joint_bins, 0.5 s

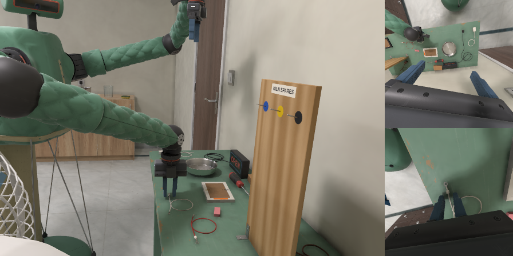R joints 91 45 -113 109 -97 69 -42, 716 -194 22, 0 0 -100, 95 30 0, 21. L joints 108 30 -74 93 -72 113 -110, 737 63 582, 0 0 -100, 0 100 0, 110. Torso joints 662. Camera 919 -1061 477, -15 96 -23, 99 16 5

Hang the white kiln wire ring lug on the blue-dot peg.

125 129 127 127 125 126 127 49 128 128 128 128 128 128 128 255 128
